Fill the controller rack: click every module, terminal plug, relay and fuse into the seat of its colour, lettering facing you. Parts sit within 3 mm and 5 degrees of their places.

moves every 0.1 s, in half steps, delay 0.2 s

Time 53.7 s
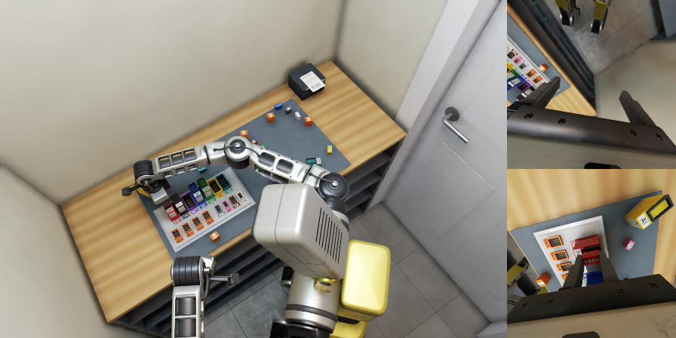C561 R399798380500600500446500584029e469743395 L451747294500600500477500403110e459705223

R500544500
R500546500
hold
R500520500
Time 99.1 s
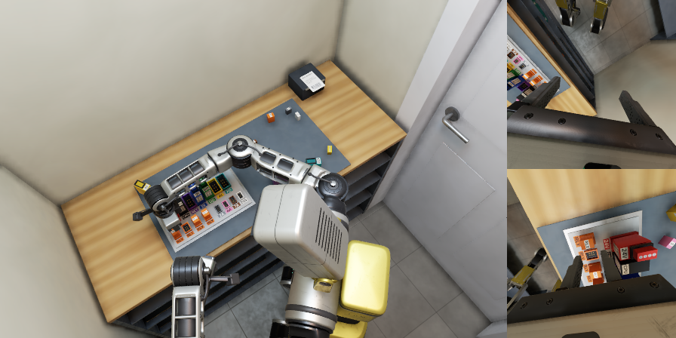C561 R410800362499600499447500585035e471748399 L451747294500600500477500403110e459706223

R579470610500506500500
R581484611500506500500
R579492610501506498500
R579498610499506497500
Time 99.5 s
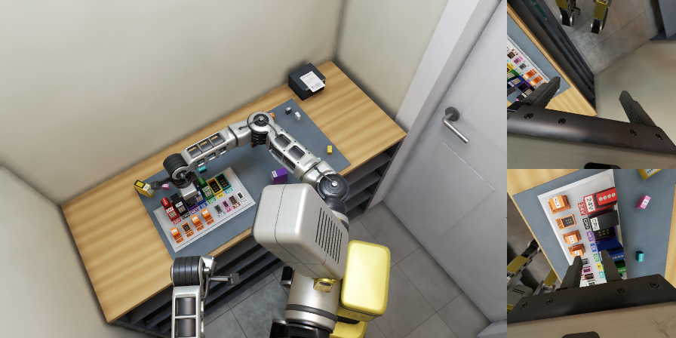C561 R425792384499600500451499587035e486744418 L451747294500600500477500403110e459706223

R579504610499506497500e601502550
R581510611501506498500e606500541
R579514610500506500500
R579518610500508500500
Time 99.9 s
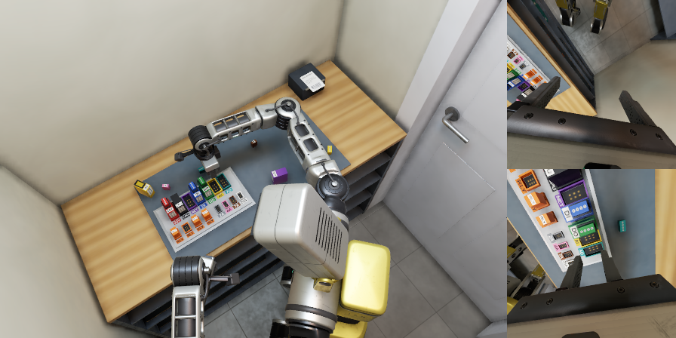C561 R442792408499600500454500589035e507745432 L451747294500600500477500403110e459706223

R579518610501508498500
R579520610501506498500
R579520610501506498500
R579522610501506498500
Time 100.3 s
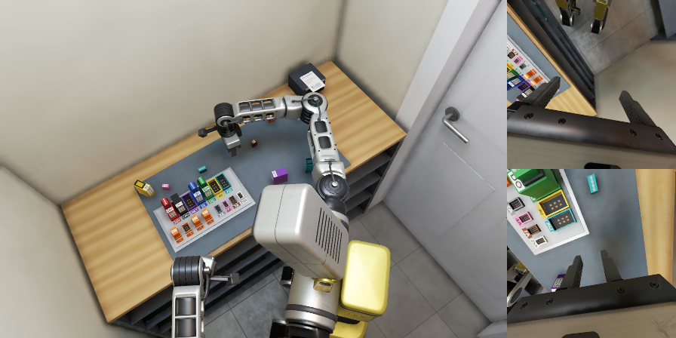C561 R459795432499600500459500591035e528747438 L451747294500600500477500403110e459706224

R579522610500506500500
R578522608500506500500
R578524608501506498500
R573524604503506499500
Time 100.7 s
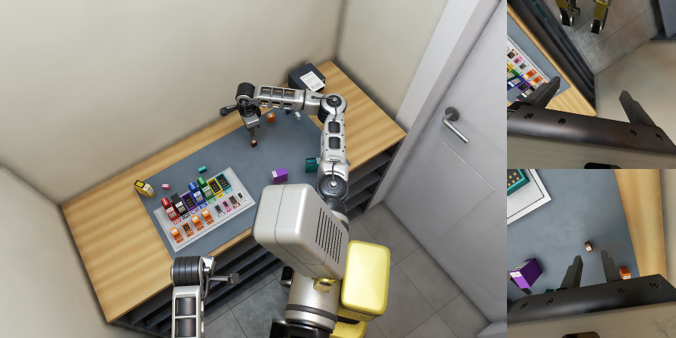C561 R475800456499600499463500593035e544748438 L451747294500600500477500403110e459706224

R566522592502506501500
R552520570500504500500
R534522548
R515520525
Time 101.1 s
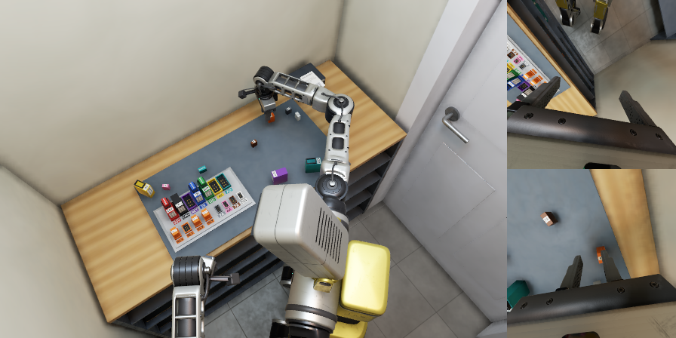C561 R490805477499600500467500595035e550749437 L451747294500600500477500403110e459706224

R507518509503502499500
R502516501
R500512500500500500500
R498508499
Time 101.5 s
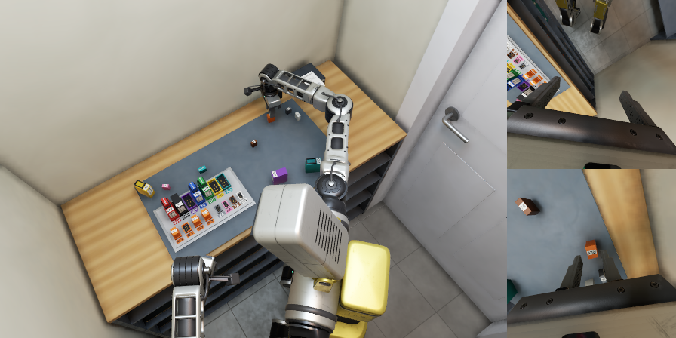C561 R494809482500600500468500595035e550749437 L451747294500600500477500403110e459706224

hold
hold
hold
R497510501
R497524501
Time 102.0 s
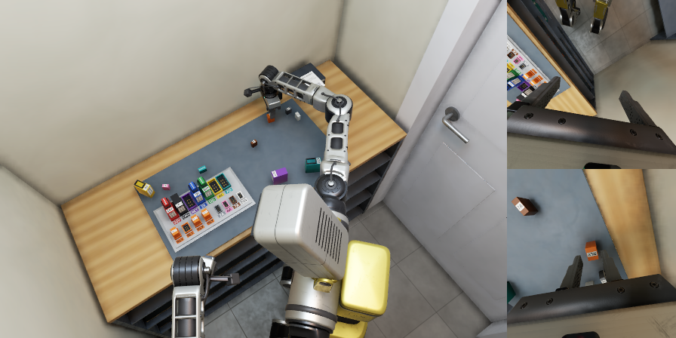C561 R493810482500600500468500595035e550749437 L451747294500600500477500403110e459706224

R499532502
R499532502
R498524499
R498514499
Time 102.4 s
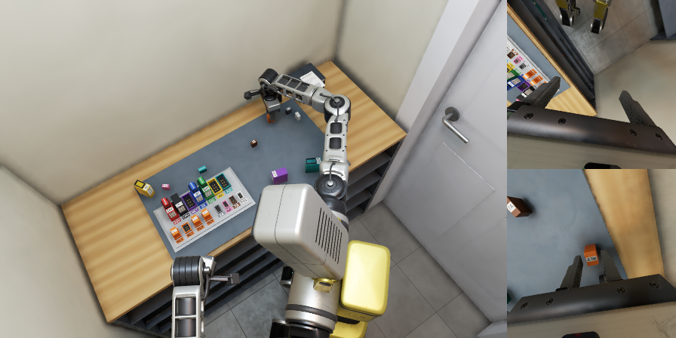C561 R493816482500600500468500595035e548750437 L451747294500600500477500403110e459706224

R500506500
hold
hold
R500500500500502500465
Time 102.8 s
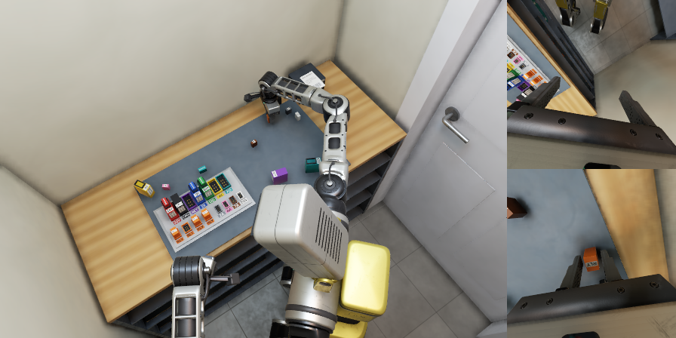C561 R493818482500600500468500595035e548750437 L451747294500600500477500403110e459706224

R500502500
hold
hold
hold
hold
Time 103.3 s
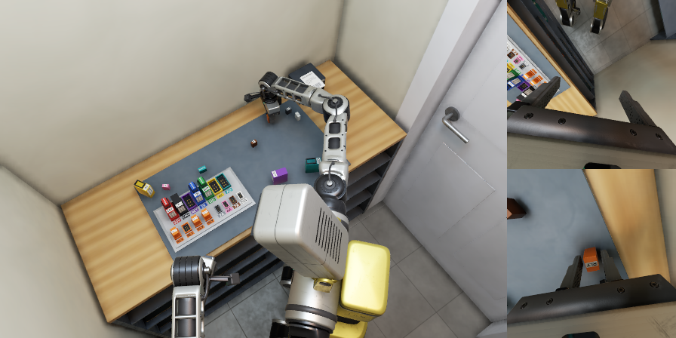C561 R493818482500600500469500595032e548750437 L451747294500600500477500403110e459706224

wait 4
R501488498500498500500
R497476494500496500500
R481464473500488500500
R463460445500476500500
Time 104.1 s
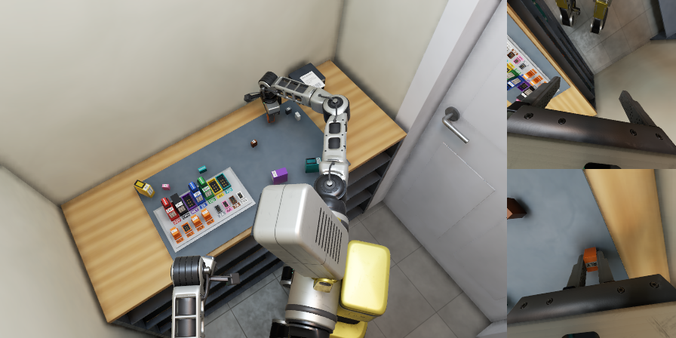C561 R493818482500600500468500595020e548750437 L451747294500600500477500403110e459706224

R444456418500464500500
R432456399500456500500
R425460391500452500500
R424464388500450500500e462494505
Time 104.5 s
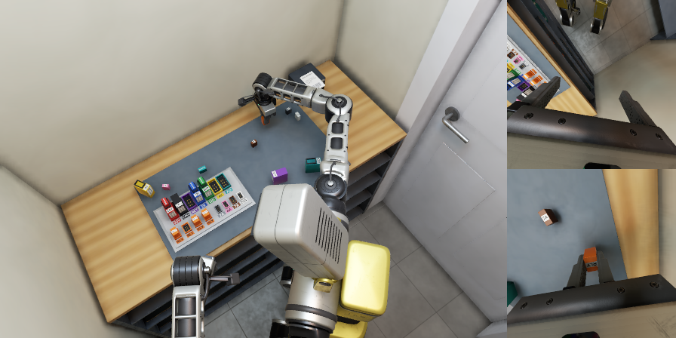C561 R486809471500600500453500588020e549749437 L451747294500600500477500403110e459706224

R424464388498450499500e450492506
R424464388498450499500e437490505 Le500496500
R424466388498450499500e430492501
R423464390499450502500e420488497
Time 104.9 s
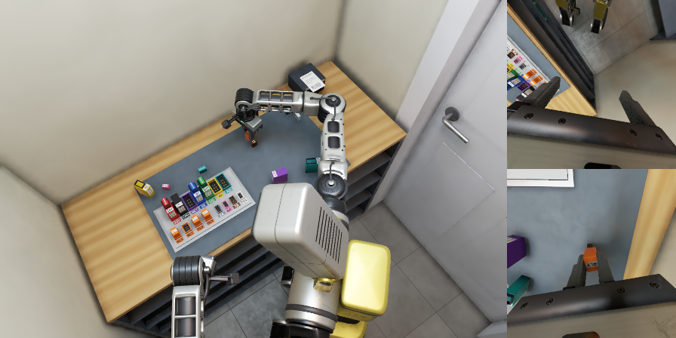C561 R470801447500600501425499566020e542748438 L451747294500600500477500403110e459705223

R424466388500452500500
R424466388500452500500
R423470387500450500500
R423474390499450502500
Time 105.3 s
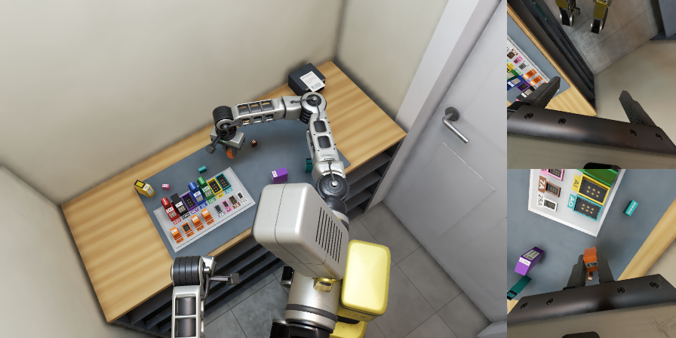C561 R454793423500600501406500534020e525746437 L451747294500600500477500403110e459705223

R423484390498450499500e397486458
R424494388498450499500e400482448
R424510388499450502500e403496440
R425524391501452503500e406504431
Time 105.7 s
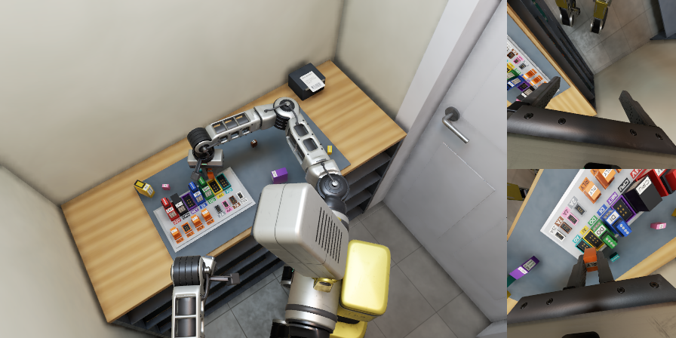C561 R439788399500600500400500497020e503743430 L451747294500600500477500403110e459705223

R429538396499454502500e412510425
R435548406500458500500e425520426
R449556428500468500500
R466558452499478502500
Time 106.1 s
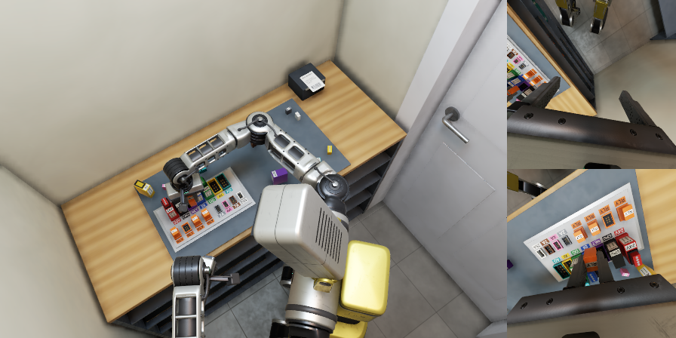C561 R423793375500600500408500462020e483743415 L451747294500600500477500403110e459706224

R482558475499488502500
R495552492
R500540500
R499526502
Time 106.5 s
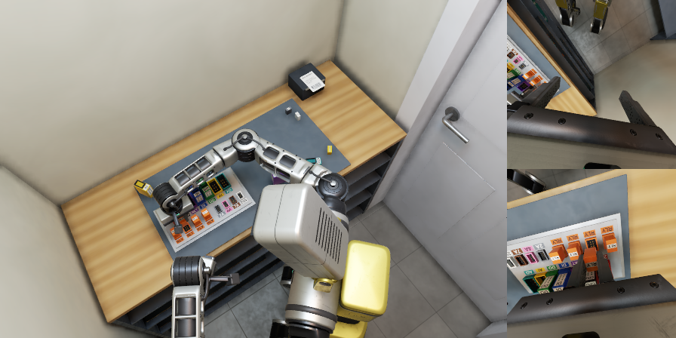C561 R415804363500600500416500446020e474749404 L451747294500600500477500403110e459706223

R499514502
hold
hold
hold
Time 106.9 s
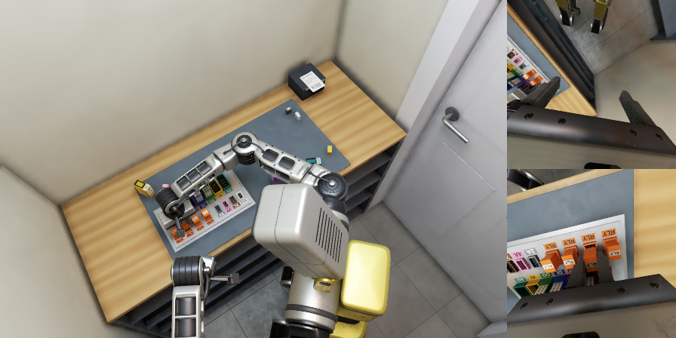C561 R415811363500600500416500446020e474752404 L451747294500600500477500403110e459706223

hold
R503504499
R504510498
R501516498
R500522500
R500536500
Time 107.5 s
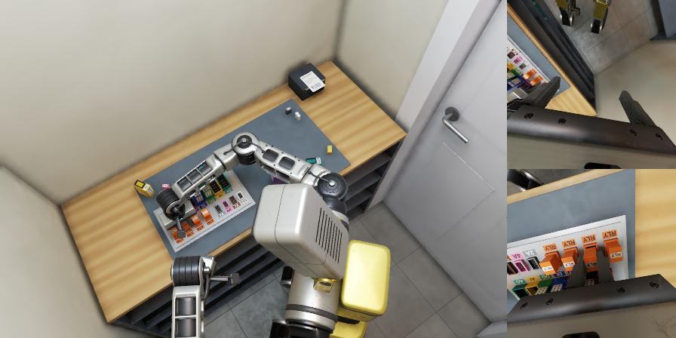C561 R416812363500600500416500446020e474752404 L451747294500600500477500403110e459706223

R500546500
R500550500
R500542500
R502522501
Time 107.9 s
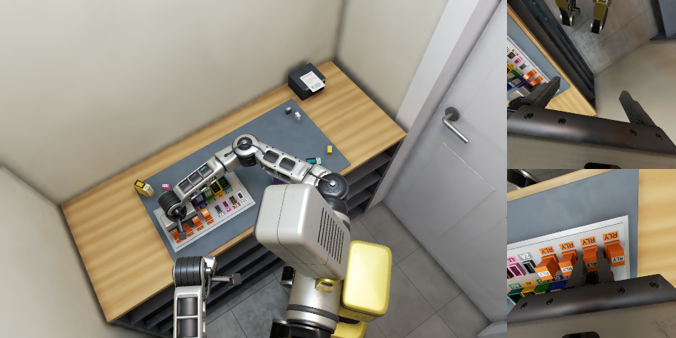C561 R415816362499600500416499446020e474754404 L452747294500600500477500403110e459705223

R502502501
R500498500
hold
R500496500
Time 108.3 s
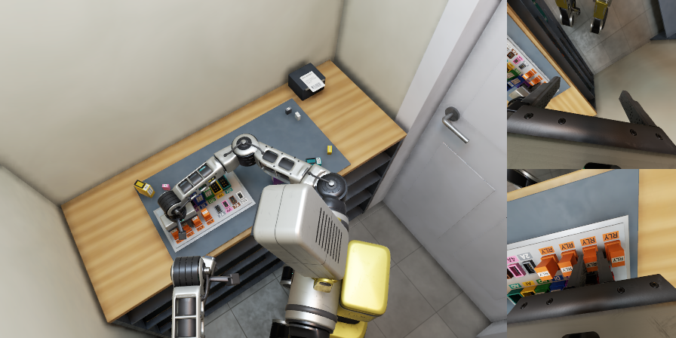C561 R415816362500600500416500446020e474754404 L451747294500600500477500403110e459706223

hold
R500498500500500500510
R500498500500500500508
hold
hold
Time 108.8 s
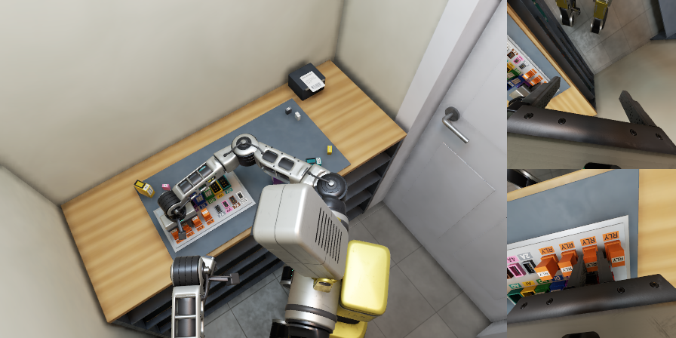C561 R415815363500600500416500446025e474754404 L451747294500600500477500403110e459706223

hold
hold
R500472500
R503446502
R511434513
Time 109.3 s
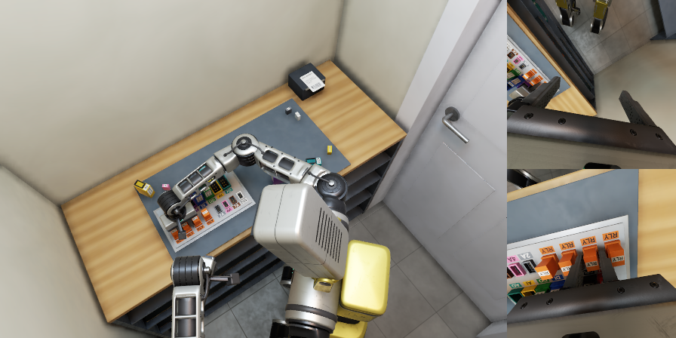C561 R415815363500600500416500446028e474754404 L451747294500600500477500403110e459706223

R523440532500500500510
R542444562500498500500
R562450588
R573458601500498500500
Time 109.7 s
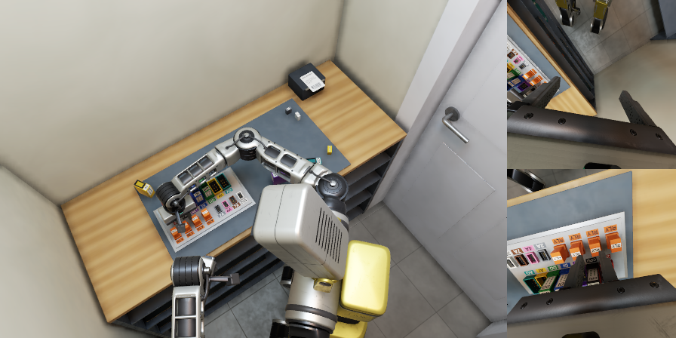C561 R418803366499600500416500446028e477748408 L451747294500600500477500403110e459706223

R576470607500496500500
R578482611499496497500
R578492611
R579502610501498498500e605500546
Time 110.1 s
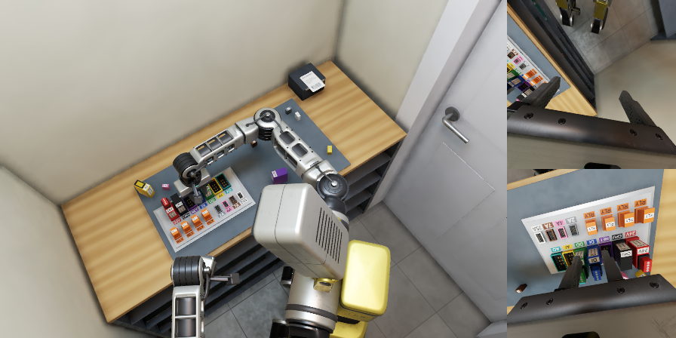C561 R432794386499600500417499444038e494745424 L451747294500600500477500403110e459706223

R578512608501496498500
R578518608
R577524610500498500500
R577528610500498500500
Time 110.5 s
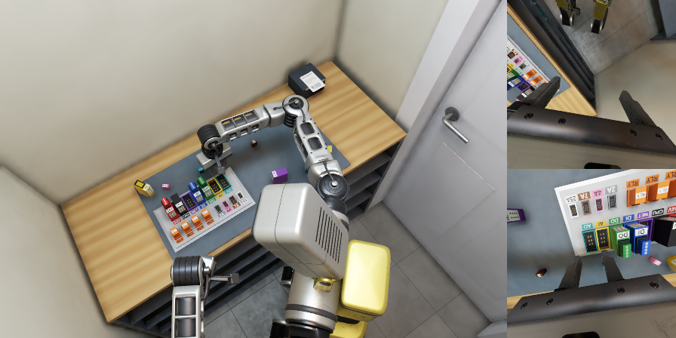C561 R448794410499600500418500442038e516745435 L451747294500600500477500403110e459705223

R576532607501496498500
R572534603
R565534594500498500500
R551532572500498500500
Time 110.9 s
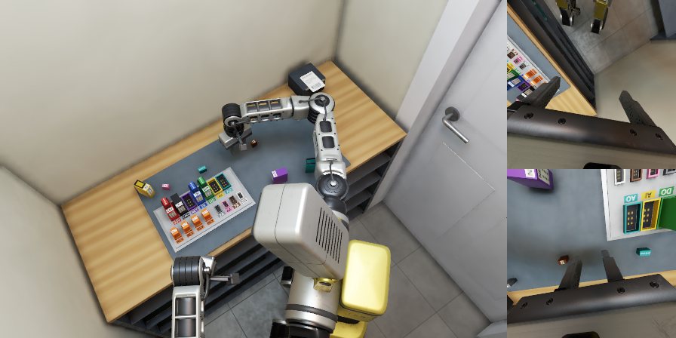C561 R464799434500600500420500441038e537748438 L451747294500600500477500403110e459705223

R534532548
R518530525
R507528509
R501524503
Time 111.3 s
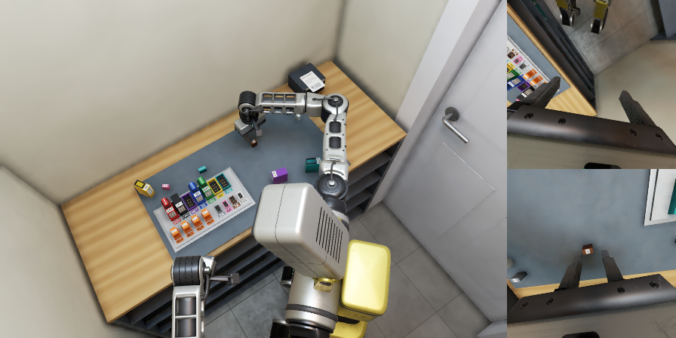C561 R475807450500600500420500439038e546749437 L451747294500600500477500403110e459705223

R498520499
R498510499
hold
hold
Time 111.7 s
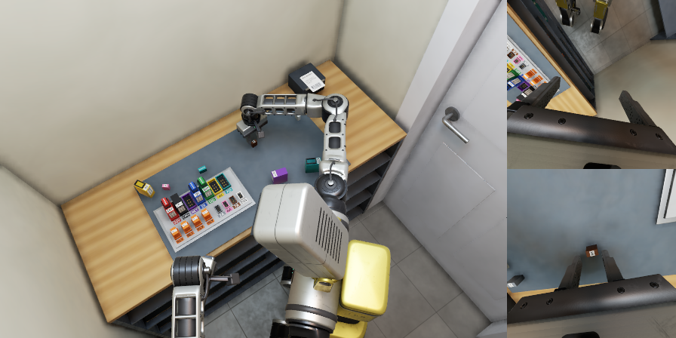C561 R476812452500600500420500440038e547749437 L451747294500600500477500403110e459705223

R498510499
R498522499
R498528499500502500500
R498528499
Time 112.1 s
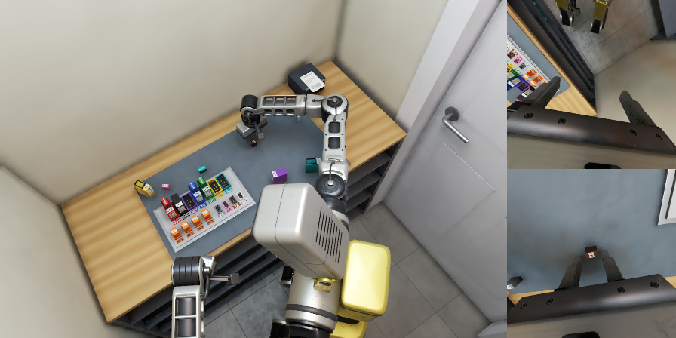C561 R476814451500600500420500440038e546749437 L451747294500600500477500403110e459705223

R500522500
R500514500
hold
hold
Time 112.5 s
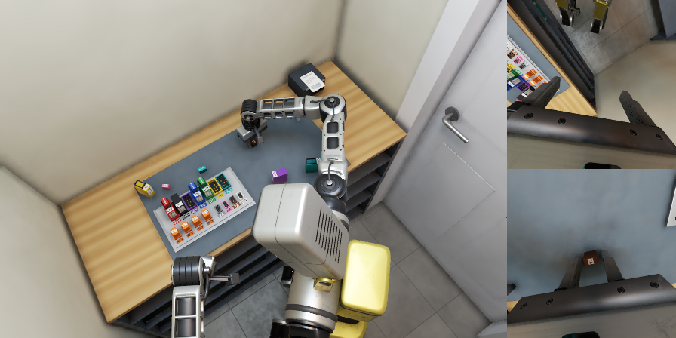C561 R476819451500600500420500440038e545750437 L451747294500600500477500403110e459705223

R502500501500500500476
hold
R500502500
hold
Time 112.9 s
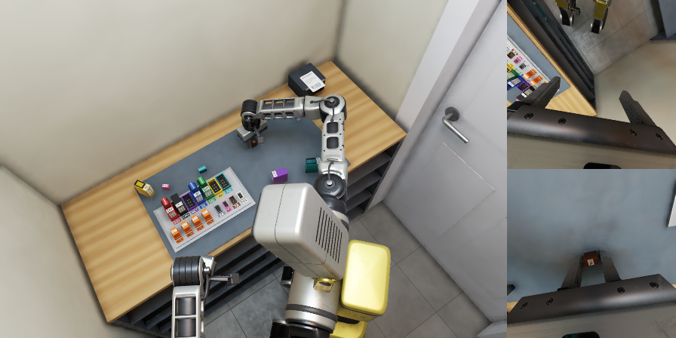C561 R476819451500600500420500440023e545750437 L451747294500600500477500403110e459705223

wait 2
R499488497
R498476492500506500500
R491464472500524500500
R481458445500542500500
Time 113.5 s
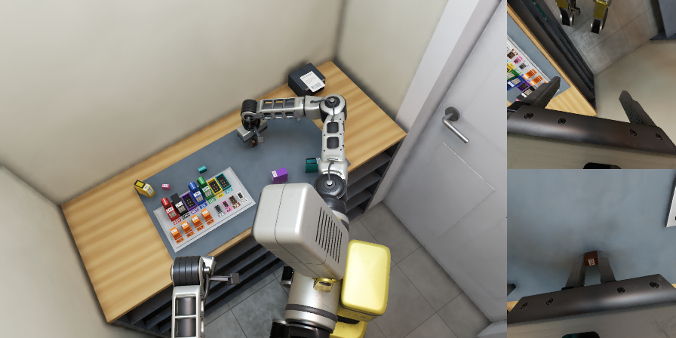C561 R476818451500600500420500441023e545750437 L451747294500600500477500403110e459705223

R471458415500564500500
R465462394500580500500
R461472384500588500500
R461482384497590501500e447494503 Le501500498
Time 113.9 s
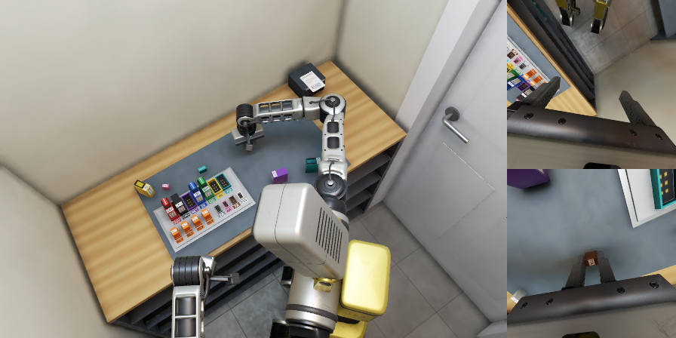C561 R471809437500600501404500474023e544749438 L451747294500600500477500403110e459705223

R463492385497590501500
R464496388499590502500
R465506391500586500500
R466510396499582502500
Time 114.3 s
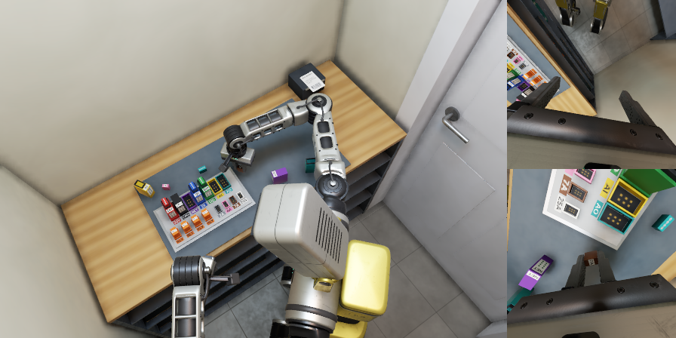C561 R464806412500600500407500537023e533749438 L451747294500600500477500403110e459705223

R473514417497566501500
R482516440497548501500
R489518468500528500500
R495518488500512500500
